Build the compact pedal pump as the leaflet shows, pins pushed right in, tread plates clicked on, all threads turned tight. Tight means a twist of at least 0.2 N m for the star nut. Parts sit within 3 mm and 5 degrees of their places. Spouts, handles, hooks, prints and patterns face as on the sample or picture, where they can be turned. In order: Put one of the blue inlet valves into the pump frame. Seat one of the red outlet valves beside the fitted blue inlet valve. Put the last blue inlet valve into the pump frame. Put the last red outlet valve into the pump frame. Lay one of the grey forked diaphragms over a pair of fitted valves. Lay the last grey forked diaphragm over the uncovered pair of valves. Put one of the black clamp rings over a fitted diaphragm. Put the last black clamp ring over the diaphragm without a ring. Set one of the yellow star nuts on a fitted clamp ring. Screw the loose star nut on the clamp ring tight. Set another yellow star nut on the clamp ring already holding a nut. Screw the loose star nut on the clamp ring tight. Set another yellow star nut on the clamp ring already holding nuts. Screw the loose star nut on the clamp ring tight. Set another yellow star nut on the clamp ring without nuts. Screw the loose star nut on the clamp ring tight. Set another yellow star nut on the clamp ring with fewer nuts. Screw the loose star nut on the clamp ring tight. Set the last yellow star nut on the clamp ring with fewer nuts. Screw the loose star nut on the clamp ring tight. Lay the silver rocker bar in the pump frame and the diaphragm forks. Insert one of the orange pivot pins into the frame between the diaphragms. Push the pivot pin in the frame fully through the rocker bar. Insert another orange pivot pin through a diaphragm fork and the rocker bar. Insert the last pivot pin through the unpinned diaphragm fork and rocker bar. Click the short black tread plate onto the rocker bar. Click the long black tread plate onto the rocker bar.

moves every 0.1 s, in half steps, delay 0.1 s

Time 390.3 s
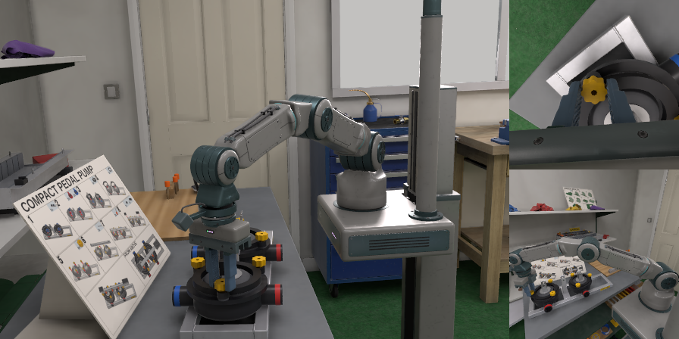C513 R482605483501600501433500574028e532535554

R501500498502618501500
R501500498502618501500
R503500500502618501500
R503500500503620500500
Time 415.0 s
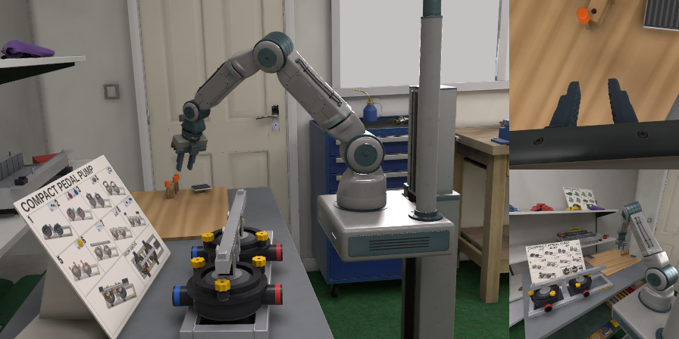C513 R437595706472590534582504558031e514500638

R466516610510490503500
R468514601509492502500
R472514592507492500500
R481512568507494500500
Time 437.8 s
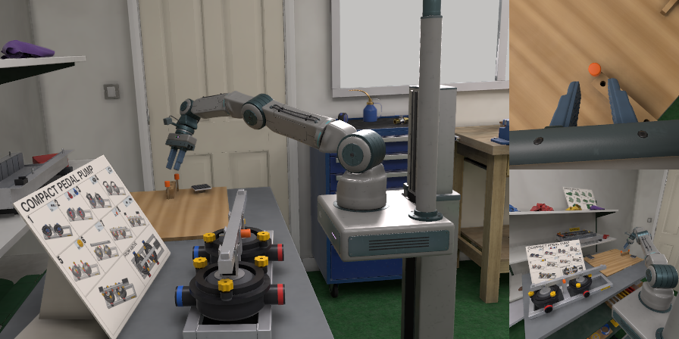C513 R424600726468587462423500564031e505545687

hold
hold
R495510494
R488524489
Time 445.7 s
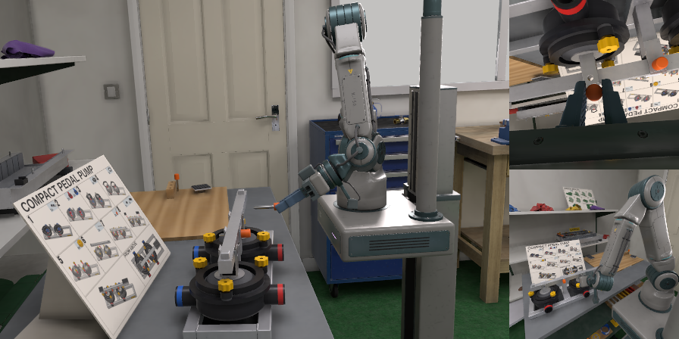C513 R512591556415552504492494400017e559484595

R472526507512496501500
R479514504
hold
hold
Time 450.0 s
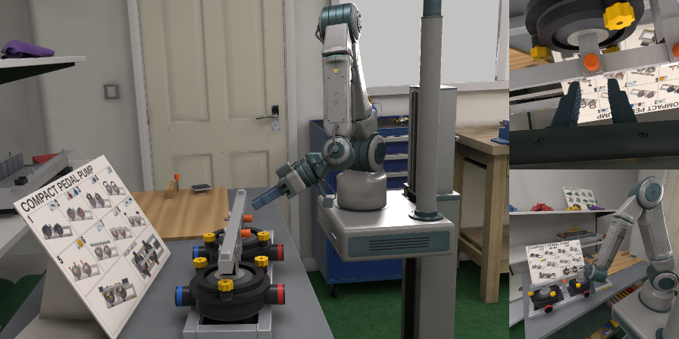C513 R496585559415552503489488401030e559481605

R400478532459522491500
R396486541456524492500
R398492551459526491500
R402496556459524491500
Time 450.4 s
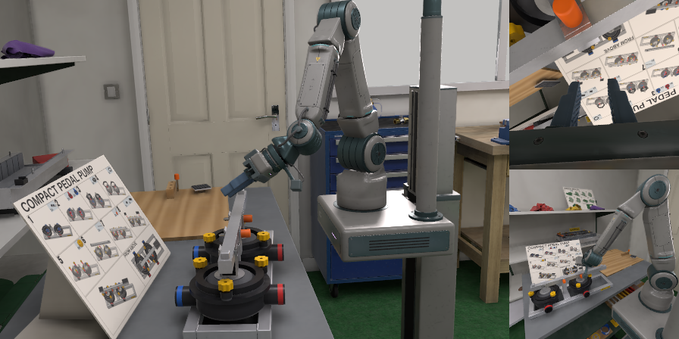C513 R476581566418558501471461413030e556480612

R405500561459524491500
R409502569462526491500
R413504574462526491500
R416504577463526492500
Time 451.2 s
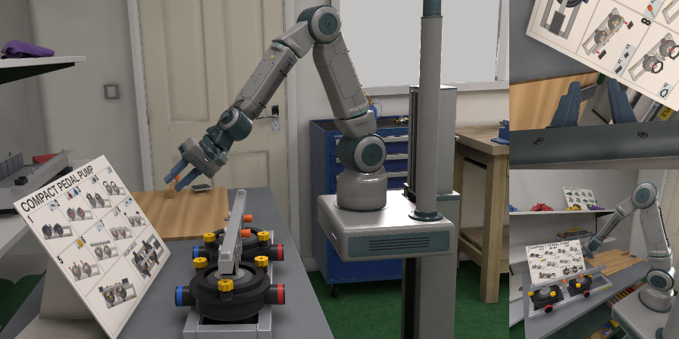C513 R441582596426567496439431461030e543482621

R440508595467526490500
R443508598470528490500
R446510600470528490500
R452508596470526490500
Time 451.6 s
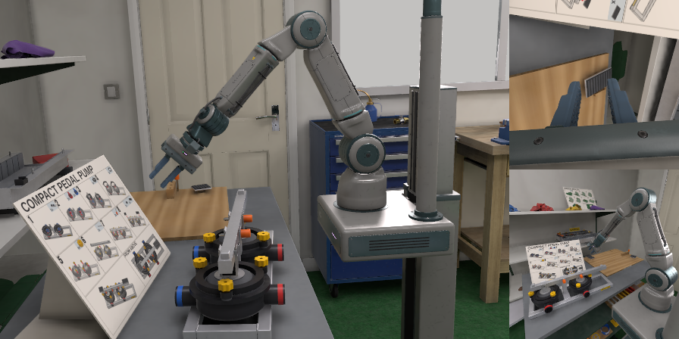C513 R428584616431572495429431490030e535485625

R457510606470526490500e457520513
R460508608473526489500e457522517
R465510609473528489500
R470512608473526489500
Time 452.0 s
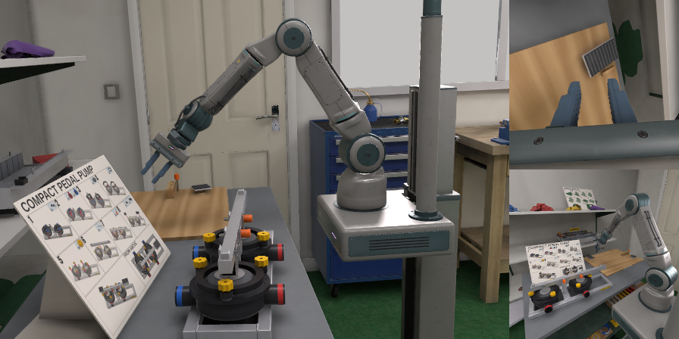C513 R419586637435576492424437518030e526490627

R475512609474526491500
R479512613476526489500
R482512612477526490500
R487512613477526490500
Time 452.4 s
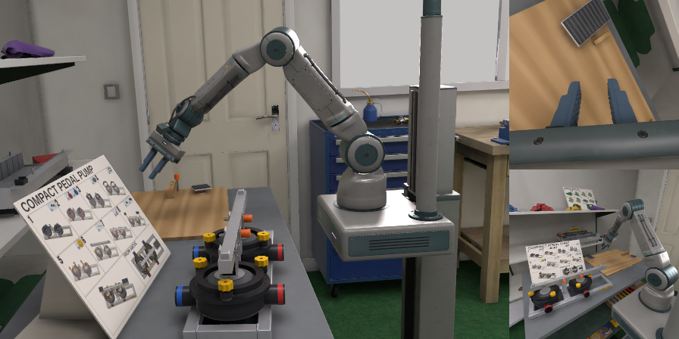C513 R414588659439579490426449543030e517497634

R494512614477526490500
R498512614478524489500
R502512612480524490500
R505512615482524491500e474542563
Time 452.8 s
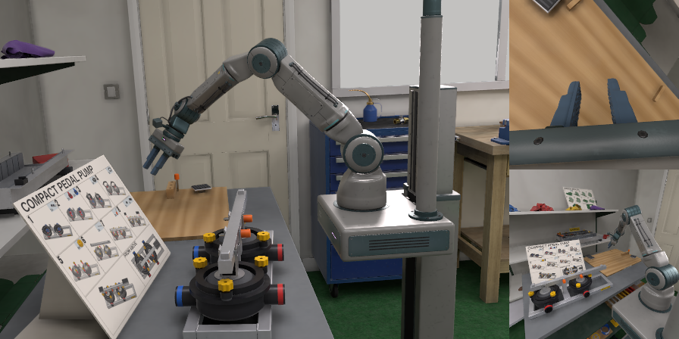C513 R413591683443581487432462563030e509505644

R509512613482524491500
R514512614482522491500
R519514610482522491500
R523514611484522491500
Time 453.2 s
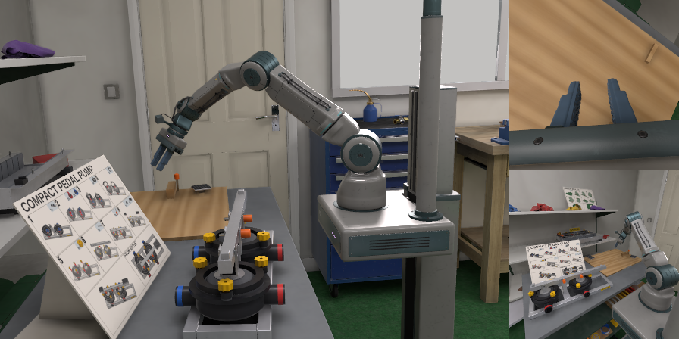C513 R415593706447583486442476578030e505515657

R528512612484522491500
R530514609486520492500
R536516608486520492500
R538516605488520493500
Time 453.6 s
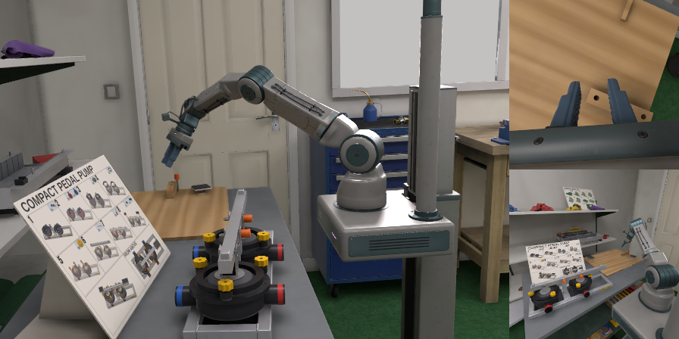C513 R421596728450585484453489588030e504527672

R540514596488518493500
R537514584489514494500
R528512562494510495500
R520510540497508498500
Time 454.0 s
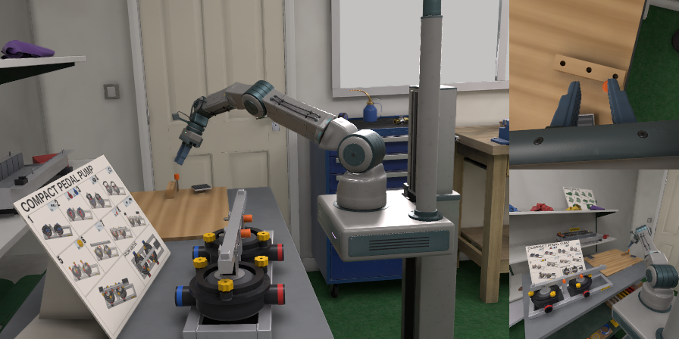C513 R429599747452586483463498593030e507539687

R509504517
hold
hold
hold
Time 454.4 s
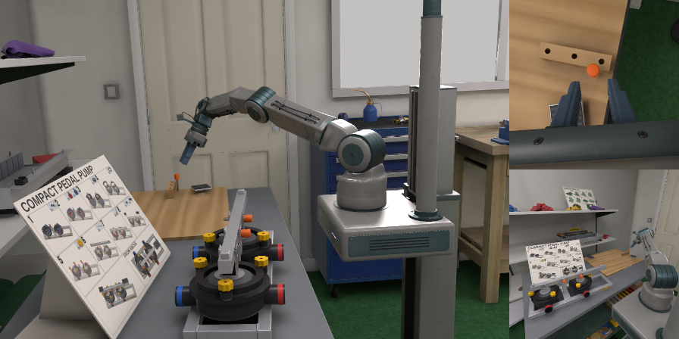C513 R431600751453586483466500594030e508540688

hold
R494512498
R486524495
R477540490498500499500
R474548488
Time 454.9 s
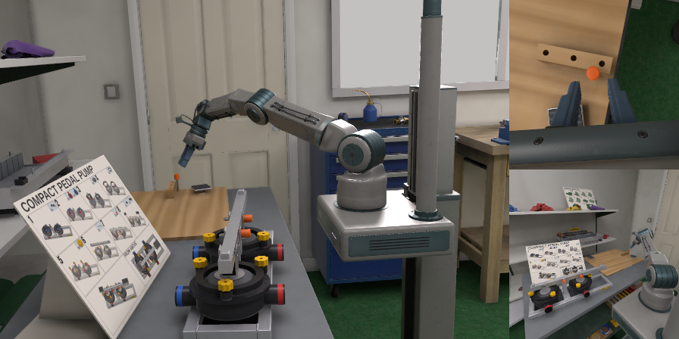C513 R428604750453587483466500594030e507544689

R476546489
R479536491
R486524495
R492514497
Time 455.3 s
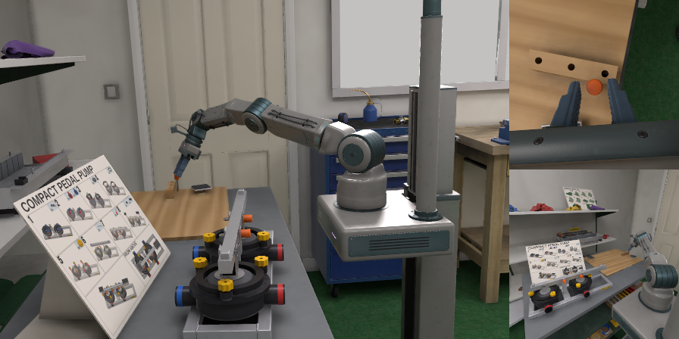C513 R424612748453587483466500594030e505550689

R497506498
R498502499
hold
hold
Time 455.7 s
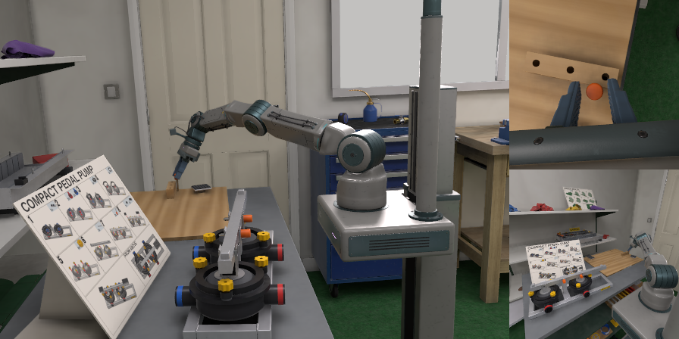C513 R423613748453587483466500594030e505551689

R500498500500500500470
hold
hold
hold
hold
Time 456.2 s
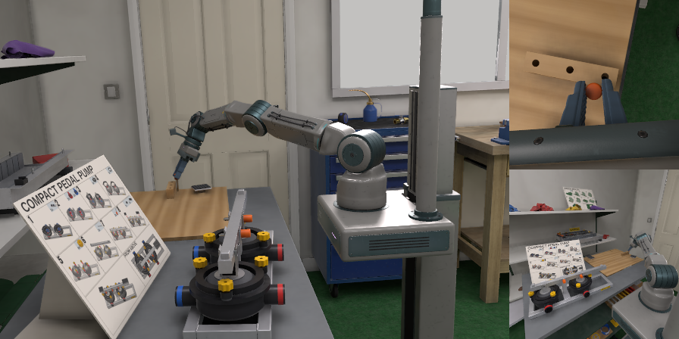C513 R423613748453587483466500594017e505551689

hold
R504486498
R507470498
R510456497
R510454497
R510450490502496501500
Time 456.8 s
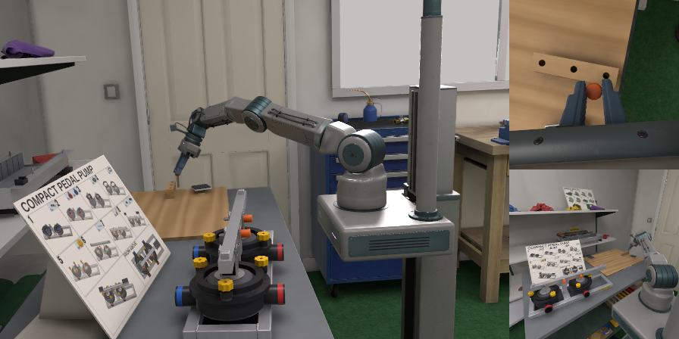C513 R425607748453587483466500594017e505545688

R510444480505492504500e508436476
R508438453508486506500
R506438426512482507500
R502448401517478508500
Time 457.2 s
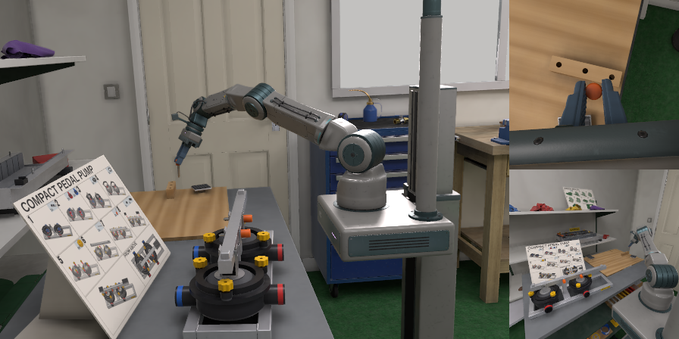C513 R427595741451585483459495591017e506529678

R503458391517478508500
R503466387516478509500
R503472387516476509500
R506478384518476509500
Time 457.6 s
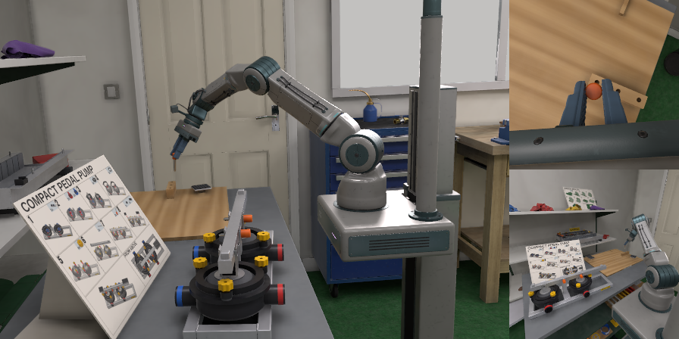C513 R427587719448584485447481582017e510509659

R507482385518476509500
R510484384520476510500
R512486386520474510500e552444444
R513486384520474510500e556448450
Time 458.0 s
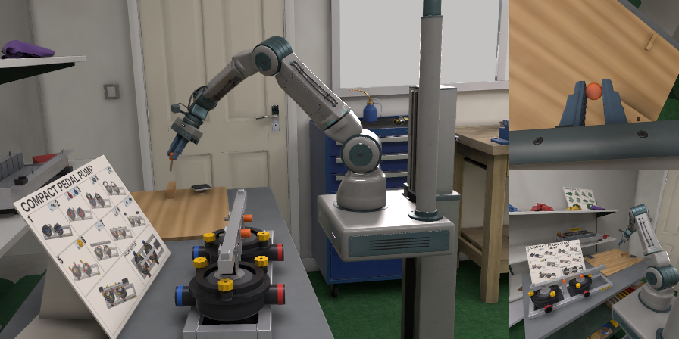C513 R429583695444582487435466568017e520496645

R515488385520476510500e556454452
R517490385521476509500e555458454
R519492383521476509500
R520492385523474510500
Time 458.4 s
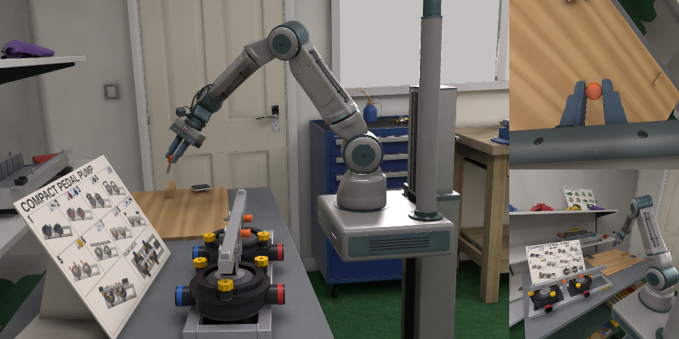C513 R432581671441580489428453550017e531487636

R523494387523474510500
R526494387523476510500
R529494386523476510500
R531496387524476508500
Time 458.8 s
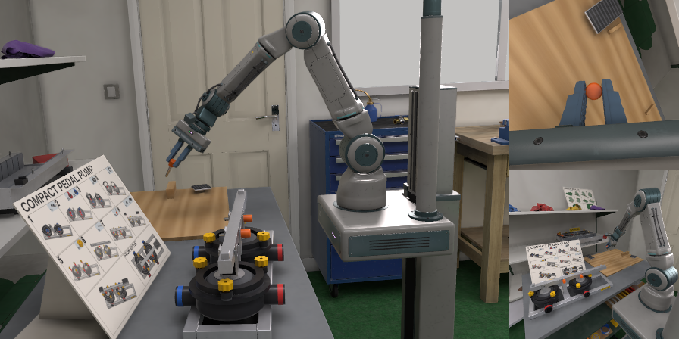C513 R437580648437577491424441528017e543482630

R532496389524474508500
R533498387524474508500
R535498391524476508500e534490501
R534498400523480510500e527492511
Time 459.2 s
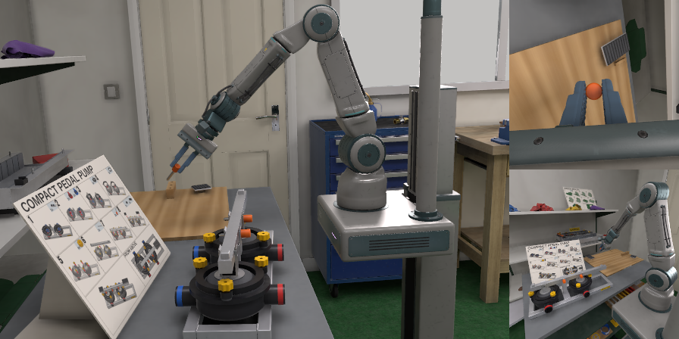C513 R444580625434574493425434503017e551479628

R531496413520482510500e519494505
R536502414521480506500e516496489
R540500402522478507500
R543500394527478508500
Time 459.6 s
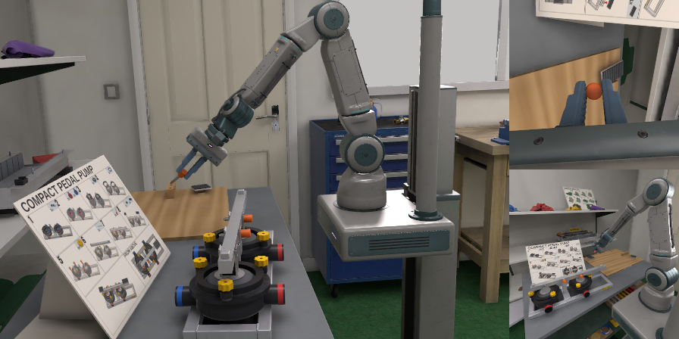C513 R451579606430571495430431482017e555478626

R547502392527478508500
R550504392527478508500
R553504394527478508500
R554504396528478509500
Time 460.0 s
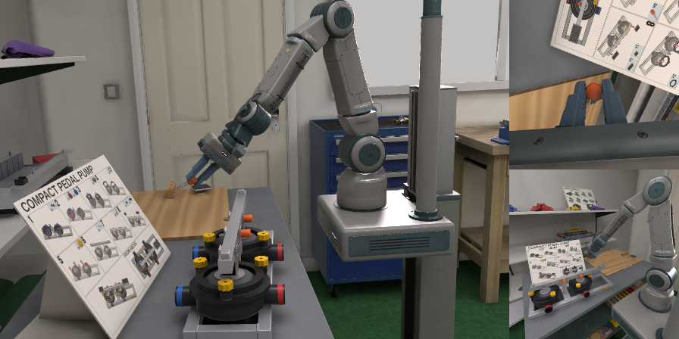C513 R461580584427568497439433458017e555478621

R556504397530478507500
R558506398530478507500
R559506399528478506500
R561506401528480506500
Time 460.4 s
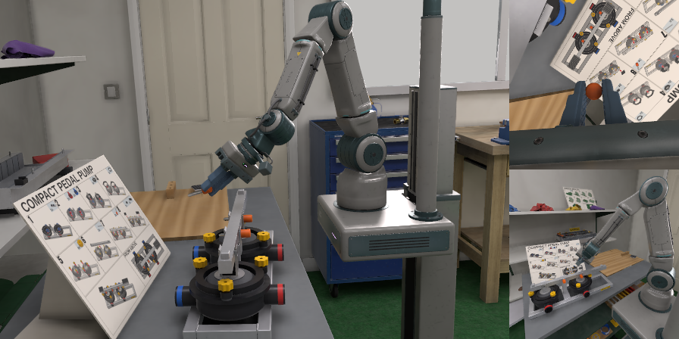C513 R472581564423564499451441436017e552480613

R562508402530480507500
R562510402530480507500
R564510403530480507500
R566512404531480506500
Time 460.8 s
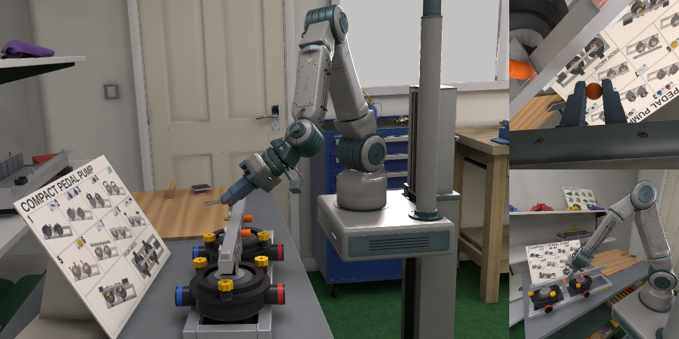C513 R485582543420560501464455418017e548485600

R567514405531482506500
R566516407531482506500
R568518408531482506500
R565522409529482505500
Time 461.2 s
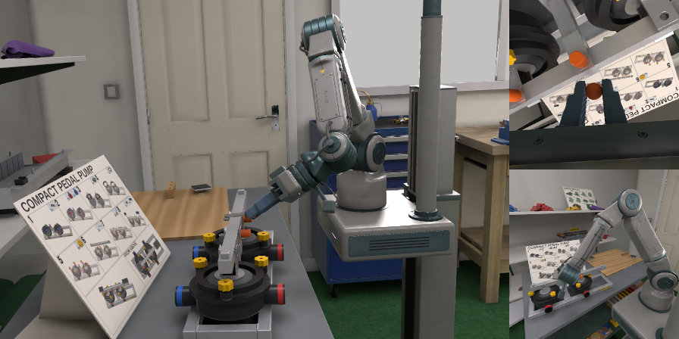C513 R498585524418556503478473406017e546493584

R558526411528482506500
R545532418528484506500
R521536436524486505500
R497536455518490503500
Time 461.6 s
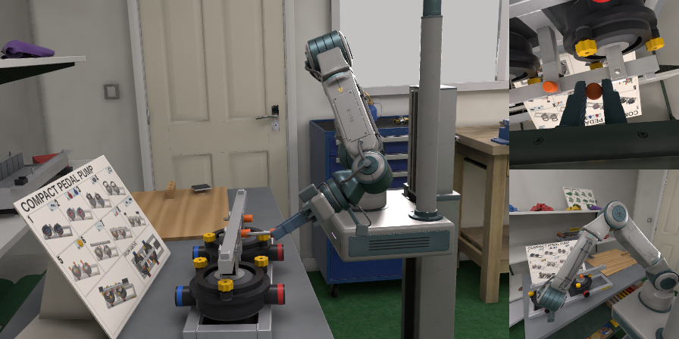C513 R509591506415552505490493401017e547505568

R478528476513492503500
R474518491509496502500
hold
R494502501
